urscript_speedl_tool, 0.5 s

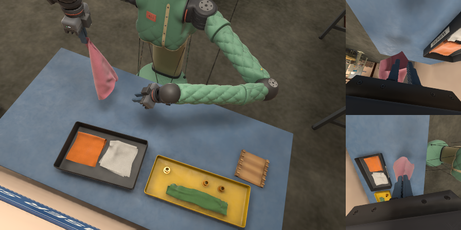R -278 637 626, 0 100 0, 21 0 98, 2. L -90 891 531, -73 64 26, -33 0 -94, 20. Base. Camera 1089, 8 89 45, 100 -9 0

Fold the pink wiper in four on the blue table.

speedl(in_tool([-0.024, 0.005, -0.001, 0.00, 0.00, 0.00]), a=5) # right
rq_move(255) # right
speedl(in_tool([0.000, 0.000, 0.000, 0.00, 0.00, 0.00]), a=5) # left
rq_move(208) # left
set_base([0.000, 0.000, 0.000])
